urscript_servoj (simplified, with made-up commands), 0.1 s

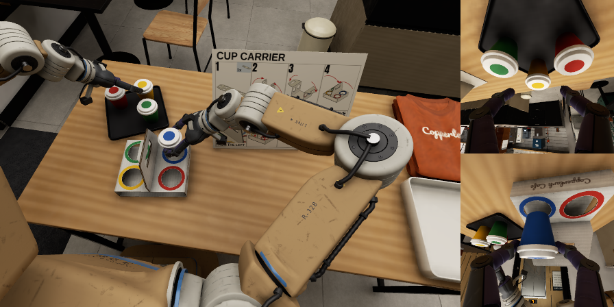R joints 126 46 -125 113 -23 23 0, 422 -118 120, 12 71 -69, -99 17 0, 55, tips 0 -36 146, 0 36 146. L joints 108 6 -97 60 -58 -1 28, 624 45 120, 52 -32 -79, 49 87 -3, 77, tips 0 47 146, 0 -46 146. Torso joints 370. Base. Camera 66 -264 678, 49 -3 -87, 0 -100 3
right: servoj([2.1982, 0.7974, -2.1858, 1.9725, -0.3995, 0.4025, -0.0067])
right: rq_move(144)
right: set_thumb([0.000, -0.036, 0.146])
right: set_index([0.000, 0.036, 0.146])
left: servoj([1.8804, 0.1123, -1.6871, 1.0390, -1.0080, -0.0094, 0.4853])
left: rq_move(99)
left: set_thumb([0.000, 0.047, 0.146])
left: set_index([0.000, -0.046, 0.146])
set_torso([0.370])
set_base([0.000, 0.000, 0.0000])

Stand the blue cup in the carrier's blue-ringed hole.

right: rq_move(174)
right: set_thumb([0.000, -0.029, 0.145])
right: set_index([0.000, 0.025, 0.144])
left: servoj([1.8811, 0.0898, -1.7029, 1.0209, -0.9978, -0.0299, 0.4721])
left: set_index([0.000, -0.047, 0.146])
